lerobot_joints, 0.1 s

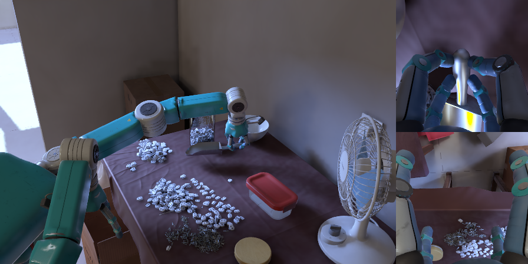R joints 125 16 -47 89 106 -115 18, 349 65 162, 0 0 -100, 0 100 0, 126, tips 0 -73 123, 72 0 123, 0 72 123, -72 0 123. L joints 112 79 -94 34 -87 91 -44, 566 692 65, 1 25 -97, 93 -35 -8, 23, tips 0 18 122, 21 0 123, 0 -19 123, -18 0 122. Torso joints 99. Camera 812 -530 849, -27 82 -51, 95 31 1
{"right_j1.pos": 125.4, "right_j2.pos": 15.9, "right_j3.pos": -46.7, "right_j4.pos": 89.3, "right_j5.pos": 106.0, "right_j6.pos": -115.4, "right_j7.pos": 17.8, "right_grip.pos": 100, "right_thumb_x.pos": 0.0, "right_thumb_y.pos": -72.5, "right_thumb_z.pos": 123.2, "right_index_x.pos": 72.4, "right_index_y.pos": 0.0, "right_index_z.pos": 123.3, "right_middle_x.pos": 0.0, "right_middle_y.pos": 72.4, "right_middle_z.pos": 123.3, "right_ring_x.pos": -72.4, "right_ring_y.pos": 0.0, "right_ring_z.pos": 123.3, "left_j1.pos": 112.2, "left_j2.pos": 79.2, "left_j3.pos": -94.3, "left_j4.pos": 33.5, "left_j5.pos": -86.6, "left_j6.pos": 91.3, "left_j7.pos": -43.8, "left_grip.pos": 19, "left_thumb_x.pos": 0.0, "left_thumb_y.pos": 17.7, "left_thumb_z.pos": 122.1, "left_index_x.pos": 20.9, "left_index_y.pos": 0.0, "left_index_z.pos": 122.7, "left_middle_x.pos": 0.0, "left_middle_y.pos": -19.1, "left_middle_z.pos": 122.9, "left_ring_x.pos": -18.3, "left_ring_y.pos": 0.0, "left_ring_z.pos": 122.3, "t1.pos": 98.5}

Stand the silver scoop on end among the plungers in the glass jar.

{"right_j1.pos": 125.4, "right_j2.pos": 15.9, "right_j3.pos": -46.7, "right_j4.pos": 89.3, "right_j5.pos": 106.0, "right_j6.pos": -115.4, "right_j7.pos": 17.8, "right_grip.pos": 100, "right_thumb_x.pos": 0.0, "right_thumb_y.pos": -72.5, "right_thumb_z.pos": 123.2, "right_index_x.pos": 72.3, "right_index_y.pos": 0.0, "right_index_z.pos": 123.3, "right_middle_x.pos": 0.0, "right_middle_y.pos": 72.3, "right_middle_z.pos": 123.3, "right_ring_x.pos": -72.3, "right_ring_y.pos": 0.0, "right_ring_z.pos": 123.3, "left_j1.pos": 112.7, "left_j2.pos": 79.1, "left_j3.pos": -94.4, "left_j4.pos": 33.3, "left_j5.pos": -86.9, "left_j6.pos": 92.0, "left_j7.pos": -43.9, "left_grip.pos": 7, "left_thumb_x.pos": 0.0, "left_thumb_y.pos": -1.8, "left_thumb_z.pos": 111.4, "left_index_x.pos": -9.1, "left_index_y.pos": 0.0, "left_index_z.pos": 103.7, "left_middle_x.pos": 0.0, "left_middle_y.pos": 10.8, "left_middle_z.pos": 102.9, "left_ring_x.pos": 9.6, "left_ring_y.pos": 0.0, "left_ring_z.pos": 105.1, "t1.pos": 98.5}
